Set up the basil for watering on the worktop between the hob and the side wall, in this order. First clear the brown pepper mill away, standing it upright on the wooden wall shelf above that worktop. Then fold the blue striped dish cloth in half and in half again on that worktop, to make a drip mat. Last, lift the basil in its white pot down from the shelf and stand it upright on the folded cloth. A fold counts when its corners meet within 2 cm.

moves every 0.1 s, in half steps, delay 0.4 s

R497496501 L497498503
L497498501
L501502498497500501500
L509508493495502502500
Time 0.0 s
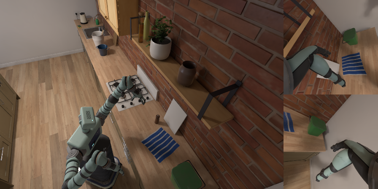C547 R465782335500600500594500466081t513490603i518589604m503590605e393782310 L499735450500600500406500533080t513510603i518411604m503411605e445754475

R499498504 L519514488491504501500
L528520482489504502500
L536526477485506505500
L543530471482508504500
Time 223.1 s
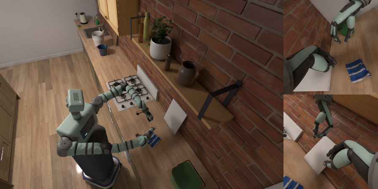C547 R533817433526583550559445560014t513526605i518553605m503553605e438793379 L527812457500600500411500545000t511460602i520459604m502458606e464770529

Le508544496
Re501494503 Le509560493
Le508566490
Le507568486
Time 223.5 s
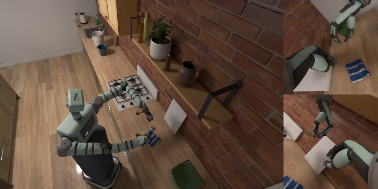C547 R533817433526583550559446560014t513526605i518553605m503553605e439793379 L527811457500600500411500545000t511460602i520459604m502458606e464770529

Le508570479
Le508572471
Li501500500e506558472
hold
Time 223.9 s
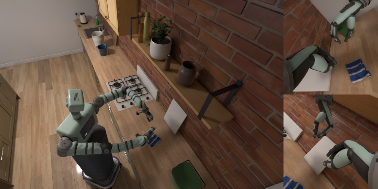C547 R533817434526583550559445560014t513526605i518553605m503553605e439793379 L527811457500600500411500545000t511461602i520459604m502458606e465781528

hold
hold
Li499500500
Lt498502501i500496501
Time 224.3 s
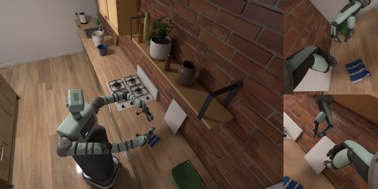C547 R533817433526583550559445560014t513526605i518553605m503553605e439793379 L527811457500600500411500545000t511461602i520459604m502458606e466796523

Lt505499500i500492502m499498501
Lt522491495i503473504m498481506
Lt534480485i504450497m497449504
Lt534469473i506434480m497427488
Lt516463466i502446474m501432475
Lt504471471i499468478m504461479
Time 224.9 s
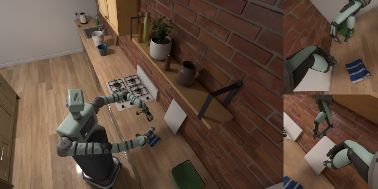C547 R533817434526583550559445560014t513526605i518553605m503553605e439793379 L527811457500600500411500545000t511460602i521456605m502458606e466796523

Lt499481479i496492493m505485488
Lt498492492i497501500m503496496
Lt502498498i497520510m502510506
Lt503502504i497538508m501533511
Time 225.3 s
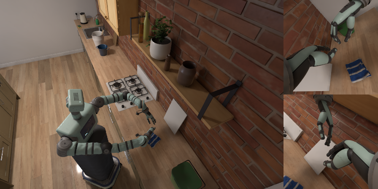C547 R533817433526583550559445560014t513526605i518553605m503553605e439793379 L527811457500600500411500545030t549433580i527392593m498390602e466796523

Lt504503503i497542501m501545507
Lt504504504i498531493m500542496
Lt504503503i499515493m500525493
hold
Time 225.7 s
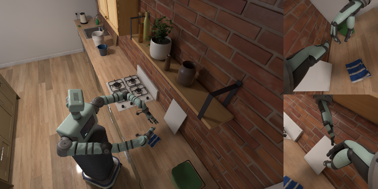C547 R533817433526583550559445560014t513526605i518553605m503553605e439793379 L527811457500600500411500545020t548415562i523388589m503376591e466796523

Lt502501501m500504498
R492496497
R485494488500502500500 L496488505501500496500
R476496478 L497480514501500492500
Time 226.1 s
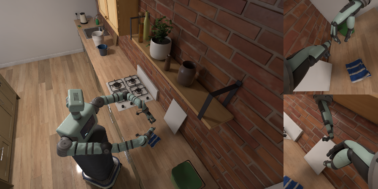C547 R533817433526583550559445560014t513526605i518553605m503553605e439793379 L527811457500600500411500545000t553419566i519432588m504427595e466796523

R462498465500504500500e483558425 L497466525502502484500
R447500453e475558406 L498454535503502475500
R437504445502504501500e466556407 L497444544502502471500
R434504442502504501500 L497436550504504467500
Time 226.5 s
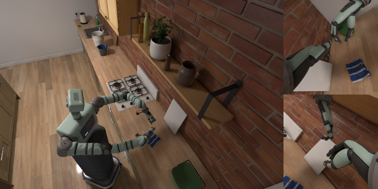C547 R532816433526583550559446560014t513526605i518553605m503553605e438796377 L527811458501600501411501545000t554419567i519432588m504429593e466796523

R433502439500504500500 L498432552502502465500
R435502438500504500500 L497432554500500464500e462504539
R437504439500504500500 L495432556499500463500
R437504439502506501500 L495432554497500463500
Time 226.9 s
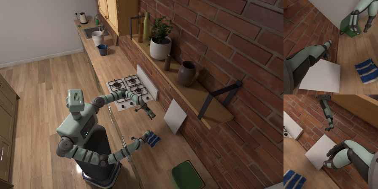C547 R523817423528583548561446558014t513526605i518553605m503553605e432809358 L528802466518598502413515546000t554419567i519432588m504429593e461794530

R438502437502506501500 L495430554497498463500
R438502437499504502500 L493428553496498464500
R438504437499504502500 L491426552493498466500e474526514
R439502435500506500500 L491424554492496465500e481534506
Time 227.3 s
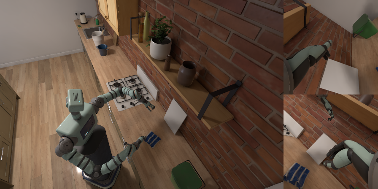C547 R509819410530583547563446555014t513526605i518553605m503553605e422818341 L529787478544590501421539547000t554419567i519432588m504429593e453793540

R441502436500506500500 L491422554490494464500
R440502437500504500500 L489422553490494464500
R438502437500504500500 L489420553490494464500
R439502435500506500500 L487418553489494466500
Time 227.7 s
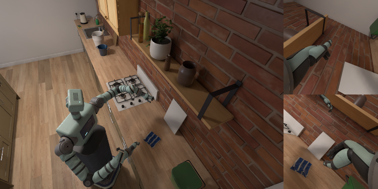C547 R494820395532583546566446552014t513526605i518553605m503553605e405824326 L528769491570572498436563544000t554419567i519432588m504429593e444798545

R441502436500506500500e423502465 L484414554489494466500
R438504437500506500500e421500471 L483412551487494465500
R438504437500506500500e419492472 L481412551487492465500
R441502436500506500500e418486474 L479412550489490466500
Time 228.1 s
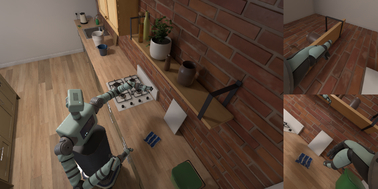C547 R481822382534583544568446549014t513526605i518553605m503553605e389824315 L527751504586551496454581536000t554419567i519432588m504429593e442803545

R444502439500506500500e420484479 L478412547490488469500
R449502443500504500500e426486486 L477410545490488469500
R460500453500504500500 L477408545490486469500
R469500467 L475410544490484471500
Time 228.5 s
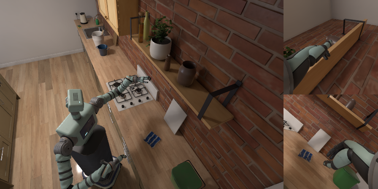C547 R469823370536583543570446546014t513526605i518553605m503553605e376824311 L524734514595530496472592527000t554419567i519432588m504429593e444804544

R483500481 L473410543487486472500
L473408543484488473500
L472408541486486474500
R498496499 L469406538490478475500
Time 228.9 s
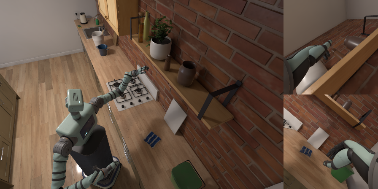C547 R458824359538583542572446543014t513526605i518553605m503553605e360821307 L520714525600507504493598518000t554419567i519432588m504429593e449800541

L469408533494472481500
L467412531501468485500
L467418526502468488500
L470426523499470491500
